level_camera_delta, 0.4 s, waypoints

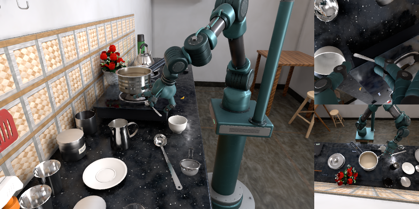R 5 400 818, -24 90 37, -86 -38 34, 45, tips 0 -40 145, 35 102 129, 12 23 147, -12 23 147, -35 102 129. Camera 545, 0 44 90, 100 0 0

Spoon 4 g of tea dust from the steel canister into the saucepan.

R521503485504538532487t500509499i500499501m500497500r500497500l500499501
